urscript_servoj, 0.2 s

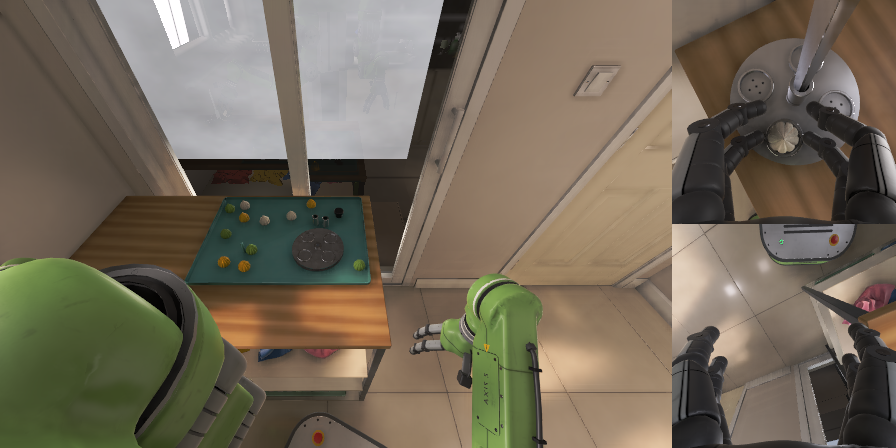R joints -15 -50 93 75 105 165 30, 369 -120 60, 0 0 -100, 0 100 0, 126, tips 18 -74 147, 18 74 147, -18 74 147, -18 -74 147. L joints 90 3 49 65 152 101 -127, 93 787 58, 6 54 -84, 99 -11 0, 39, tips 18 30 146, 18 -26 146, -18 -30 146, -18 29 146. Torso joints 640. Base. Head 25 46. Camera 104 36 668, 63 29 -72, 42 -91 0
servoj([-0.2584, -0.8693, 1.6198, 1.3129, 1.8338, 2.8749, 0.5210]) # right
rq_move(0) # right
set_thumb([0.018, -0.074, 0.147]) # right
set_index([0.018, 0.074, 0.147]) # right
set_middle([-0.018, 0.074, 0.147]) # right
set_ring([-0.018, -0.074, 0.147]) # right
servoj([1.5766, 0.0514, 0.8605, 1.1280, 2.6612, 1.7645, -2.2217]) # left
rq_move(175) # left
set_thumb([0.018, 0.030, 0.146]) # left
set_index([0.018, -0.026, 0.146]) # left
set_middle([-0.018, -0.030, 0.146]) # left
set_ring([-0.018, 0.029, 0.146]) # left
set_torso([0.640])
set_base([0.000, 0.000, 0.0000])
set_head([0.4361, 0.7989])

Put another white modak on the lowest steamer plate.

rq_move(169) # left
set_thumb([0.018, 0.029, 0.146]) # left
set_index([0.018, -0.029, 0.146]) # left
set_middle([-0.018, -0.029, 0.146]) # left
set_head([0.4338, 0.7986])
